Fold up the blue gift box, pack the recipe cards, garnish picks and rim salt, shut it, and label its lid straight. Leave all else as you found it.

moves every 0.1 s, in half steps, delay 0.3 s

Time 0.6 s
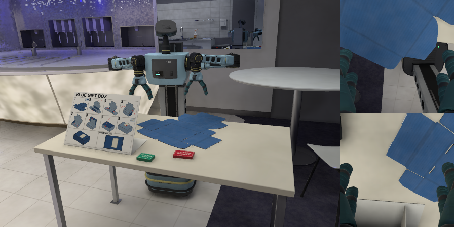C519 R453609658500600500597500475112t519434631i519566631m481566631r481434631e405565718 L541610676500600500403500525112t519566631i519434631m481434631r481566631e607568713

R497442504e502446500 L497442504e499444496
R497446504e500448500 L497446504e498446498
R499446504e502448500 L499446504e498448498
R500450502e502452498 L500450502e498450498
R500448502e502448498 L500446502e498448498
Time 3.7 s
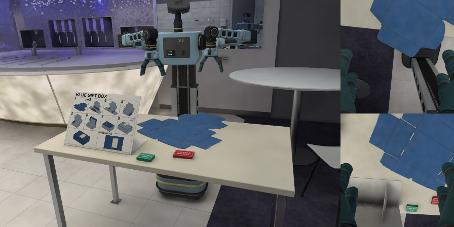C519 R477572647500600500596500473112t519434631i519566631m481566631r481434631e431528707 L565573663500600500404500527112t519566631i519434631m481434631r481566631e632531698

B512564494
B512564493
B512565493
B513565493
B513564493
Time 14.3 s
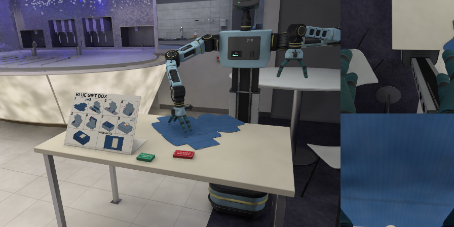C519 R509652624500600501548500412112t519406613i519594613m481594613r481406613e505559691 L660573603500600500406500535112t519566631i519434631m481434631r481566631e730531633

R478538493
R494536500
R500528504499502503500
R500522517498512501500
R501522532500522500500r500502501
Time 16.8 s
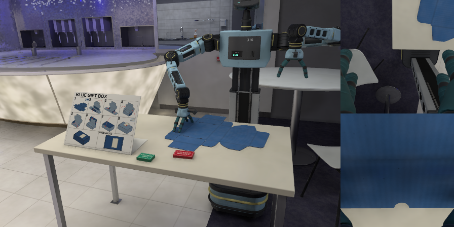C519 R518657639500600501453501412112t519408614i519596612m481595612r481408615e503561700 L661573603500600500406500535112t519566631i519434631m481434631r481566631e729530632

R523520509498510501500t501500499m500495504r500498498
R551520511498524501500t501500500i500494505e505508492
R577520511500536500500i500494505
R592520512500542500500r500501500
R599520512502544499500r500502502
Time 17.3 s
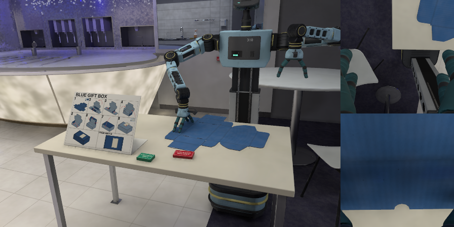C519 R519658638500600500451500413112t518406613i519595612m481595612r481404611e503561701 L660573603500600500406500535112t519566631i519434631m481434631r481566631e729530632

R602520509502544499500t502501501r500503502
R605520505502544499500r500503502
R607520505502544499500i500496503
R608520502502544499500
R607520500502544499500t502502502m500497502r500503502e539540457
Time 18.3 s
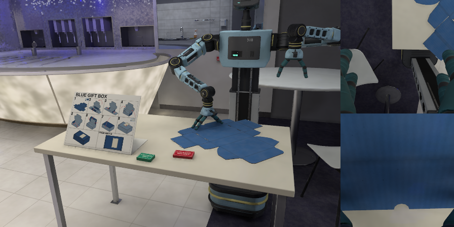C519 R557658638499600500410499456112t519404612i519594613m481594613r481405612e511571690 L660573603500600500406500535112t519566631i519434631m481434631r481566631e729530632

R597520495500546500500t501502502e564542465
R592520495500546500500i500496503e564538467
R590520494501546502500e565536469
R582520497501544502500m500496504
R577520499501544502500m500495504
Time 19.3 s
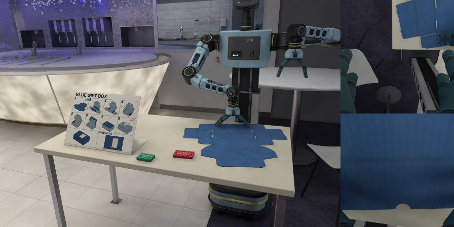C519 R593658635500600500401500517112t519406613i519595612m481595612r481406613e533584678 L660573603500600500406500535112t519566631i519434631m481434631r481566631e729531632

Ri500495505
R510520505t500502501i500494505r500501500
R504520505
hold
Ri500494505r500500499
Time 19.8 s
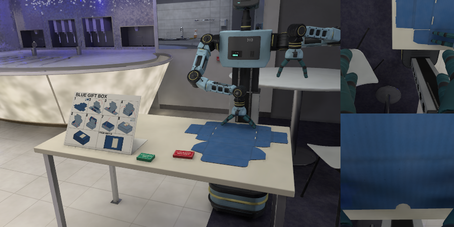C519 R602658635501600500408501538112t519406613i519596612m481595612r481406613e541591680 L660573603500600500406500535112t519566631i519434631m481434631r481566631e729530632

R502516506m500494505r500499499
R502496506t500500499i500493505e511512511
R502470506i500493505r500498498e514518520
R500448504t500499498e511518524
R494432507500498500500t500495496i500499501m500499500e499506513
R478438510500466500500i500505496m500503497
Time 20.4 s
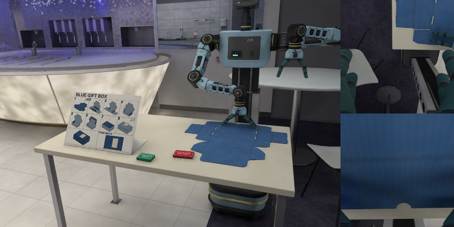C519 R602657635500600500408500539112t519409615i519592615m481593614r481407614e542592682 L660574602500600500406500535112t519566631i519434631m481434631r481566631e729531632

R465448515500432500500i500507495m500505496
R451458517501404502500
R446464521501394502500
R442466522501392502500e430452496
R443466524500392500500e432448500
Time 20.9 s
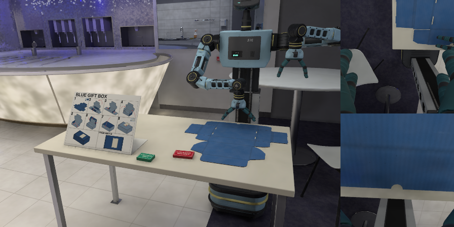C519 R600646636500600500403500524112t519406613i519591616m481590616r481407614e539591683 L661573603500600500406500535112t519566631i519434631m481434631r481566631e730530632

R443466524502390499500
R442468522502390499500
R442470522500390500500
R442472522496392500500
R445472523490392497500
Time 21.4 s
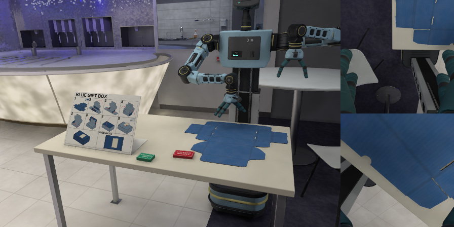C519 R588638640500600499415500448112t519406613i519595613m481595612r481407614e524582683 L660573602500600500406500535112t519566631i519434631m481434631r481566631e730531633

R445474523483394496500e436442550
R446478522480394493500e436438563
R446480522478394491500
R446480521478394491500
R446480521478396491500
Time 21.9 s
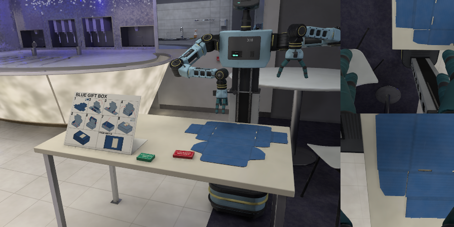C519 R576632644503600495478496403112t519406613i519595613m481595612r481407614e511571690 L660573602500600500406500535112t519566631i519434631m481434631r481566631e730531633

R445480519478396491500
R446480521477394490500
R446482521477394490500
R449482517477400490500
R464486512483430494500
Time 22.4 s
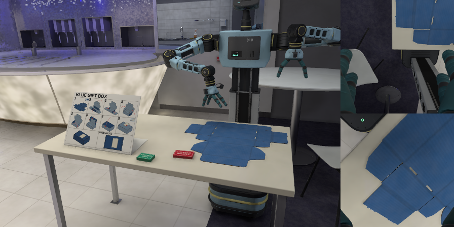C519 R565628648517597486551479417112t519406613i519595613m481595612r481407614e501558707 L660573603500600500406500535112t519566631i519434631m481434631r481566631e730530633

R482492505490462497500
hold
R501500502
hold
hold
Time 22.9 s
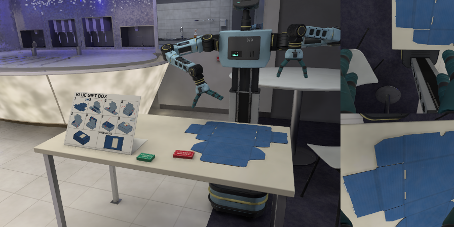C519 R556625651532594487587466465112t519406613i519595613m481595612r481407614e498550718 L660573603500600500406500535112t519566631i519434631m481434631r481566631e730530632

hold
hold
R500500504
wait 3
Rr500498499
Rt500504503i500496503m500496504r500502502
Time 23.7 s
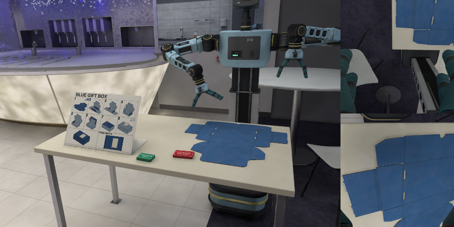C519 R556625651532594488588466466112t519406613i519595613m481595612r481407614e498550719 L660573603500600500406500535112t519566631i519434631m481434631r481566631e730530632

Rt500512510i500487510m500487510r500512509
Rt500521515i500478515m500478516r500522515
Rt500523514i500476515m500475515r500525515
Rt500518509i500481510
Rm500489505
Ri500495502
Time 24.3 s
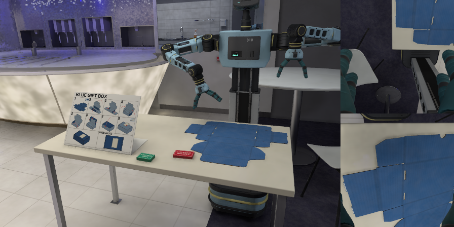C519 R556625651532594488588466466112t519421625i519581623m481581623r481419623e498550719 L660573603500600500406500535112t519566631i519434631m481434631r481566631e730530632

Rt500501501
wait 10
L496502506501500502500
L486508514507502508500
L470518528515504518500
L452528544524506529500
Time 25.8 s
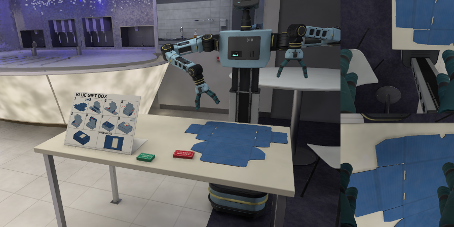C519 R556625651532594488588466466112t519434631i519566631m481567631r481434631e498550719 L660573603500600500406500535112t519566631i519434631m481434631r481566631e730530632

L433532562534504539500
L418532576543502550500
Re499498498 L402522586551494560500e507532506
L391510590559484570500e512536510
L387492586565472576500e511538517
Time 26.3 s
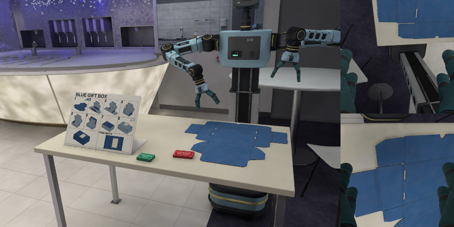C519 R556625651532594488588466466112t519434631i519566631m481567631r481434631e498550719 L653578609486598512408483536112t519566631i519434631m481434631r481566631e730532633

Re501504502 L386474567570458578500e514538520
L390460537575440574500e516538524
L398452496579420568500
L409450445583400561500
L423448392588386552500e506532515
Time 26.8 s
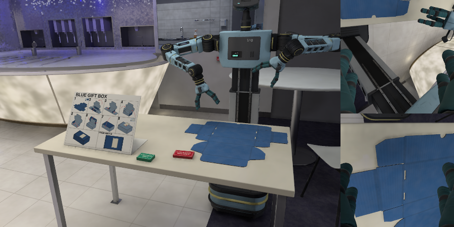C519 R556625651532594488588466466112t519434631i519566631m481567631r481434631e498550719 L629579627441568543427432508112t519566631i519434631m481434631r481566631e731539634

L443452349592376540500e498540505
L468462326599376531500
L494484325608380519500e482556492
L520514345617388509500e478564493
L542552386625402497500e476572498
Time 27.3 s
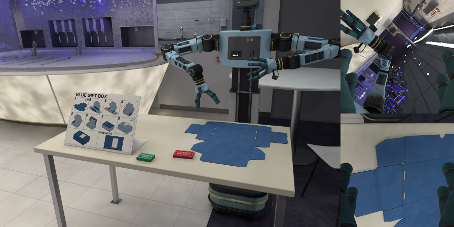C519 R556625651532594488588466466112t519434631i519566631m481567631r481434631e498550719 L608566614401514509484431430112t519566631i519434631m481434631r481566631e733546637

L558586439630418487500e477576507
L565604497630436481500e482574515
L567606547626456476500e483570522
L567594586620474474500e485566527
L565574610612488475500e486560531
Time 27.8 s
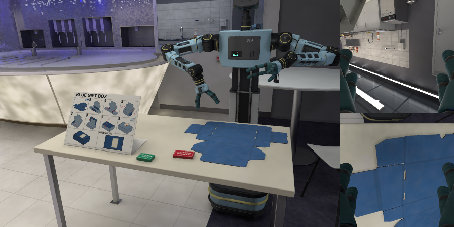C519 R556625651532594488588466466112t519434631i519566631m481567631r481434631e498550719 L612571583419530450553504415112t519566631i519434631m481434631r481566631e729558636

L563550622600500477500e489552532
L561528620587508480500e491544531
L555512612573512483500e491538527
L549502595557514487500e493530522
L540496572543514490500e496522517
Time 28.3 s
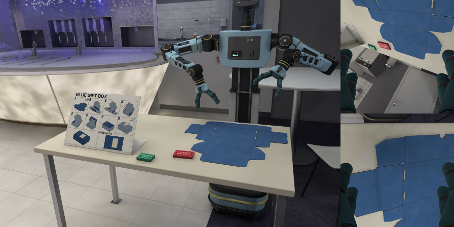C519 R556625651532594488588466466112t519434631i519566631m481567631r481434631e498550719 L626590599436575481573551454112t519566631i519434631m481434631r481566631e727570643

L529496549529512493500e495514510
L517496528
L508498514508504499500
hold
hold
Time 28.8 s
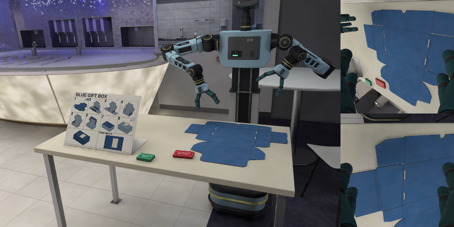C519 R556625651532594488588466466112t519434631i519566631m481567631r481434631e498550719 L636591618443580518575560470112t519566631i519434631m481434631r481566631e726576648

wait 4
L501498504
hold
hold
hold
R501506502499500496500i500498500m500498500r500502500 L503508501t500499500i500501500m500501500r500499500
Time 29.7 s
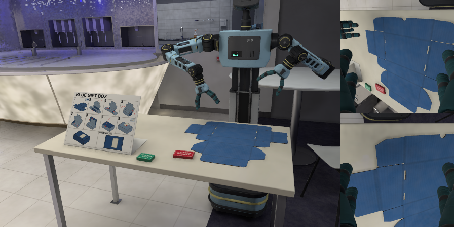C519 R556625651532594488588466466112t519434631i519566631m481567631r481434631e498550719 L637591620444580522574560471112t519566631i519434631m481434631r481566631e726576648

R501534502492500479500t500512499i500487500m500487500r500513500 L506546500t500488500i500512500m500512500r500488500
R500564504486500463500t500512500 L512590498
R498576505483500455500t500511500i500488500m500488500r500512500 L516622496t500489500i500511500m500511500r500489500
R495570504483502461500t500511500i500489500m500489500r500511500 L518634497t500489499i500511499m500511499r500490499
R494546500486502475500t500511498i500488496m500488497r500512497 L520638497t500489498i500511500m500511500r500489500
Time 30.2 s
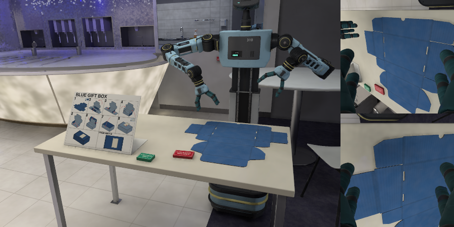C519 R556628651538592486585460467104t519440632i519560631m481560631r481440631e498550719 L637595619444580522574560471104t519560632i519439632m481439632r481561632e726577649

Rt500511494i500488492m500488493r500512493 L519640495t500489493i500511495m500511495r500489495
Rt500513486i500486486m500487487r500513487 L519640495t500485485i500512488m500512488r500488489
Rt500516483i500484484m500484483r500516483 L518632497t500484483i500517482m500517482r500484483
Rt500513486i500487487m500486486r500513486 L515594499t500487486i500515484m500515484r500485484
Rt500501499i500499499m500499499r500501499 Lt500495494i500511488m500511488r500489488
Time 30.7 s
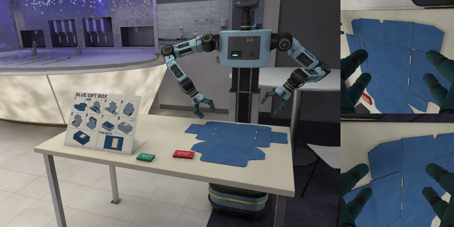C519 R556638651556580478574440471068t519458628i519542627m481542628r481458628e499553722 L641624618443579522574561471070t519542627i519456629m481456629r481544630e726581659

Rt500505498i500490496m500490496r500510496 Lt500498497i500504495m500504495r500496495
Rt500501499i500498499m500498499r500502499 Lt500500499i500500499m500500499
Rt500508495i500489494m500488494r500512494 Lt500497498i500503499m500503499r500496499
Rt500510493i500486491m500485491r500515491 Lt500500499i500501499m500501499r500499498
Rt500500498i500502498m500501498r500499498 Lt500498499i500504498m500504498r500497498
